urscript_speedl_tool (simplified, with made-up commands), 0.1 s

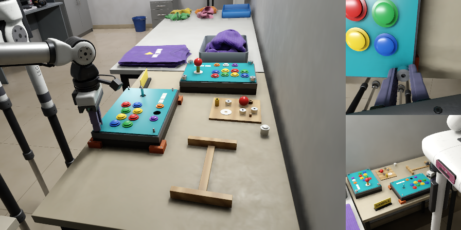R -254 412 640, -1 100 0, 7 0 -100, 19. Base. Camera 480, -4 52 85, 100 7 0

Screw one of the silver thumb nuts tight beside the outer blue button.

speedl(in_tool([0.000, 0.000, 0.000, 0.00, 0.00, 0.00]), a=5)
rq_move(175)
set_base([0.000, 0.000, 0.00])
